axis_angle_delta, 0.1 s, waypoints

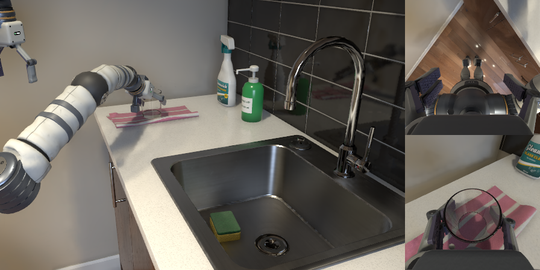R 750 -136 966, 80 10 -59, 12 -99 0, 76. L 281 -7 1143, 0 0 -100, 0 -100 0, 120. Camera -413 -841 1392, 85 37 -39, 40 -92 0

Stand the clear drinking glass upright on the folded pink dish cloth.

right position: -0.1 -0.1 0.0; rotation: 0.16 -0.51 -0.84 0.5; gripper: 11.4
left position: 0.0 0.0 0.0
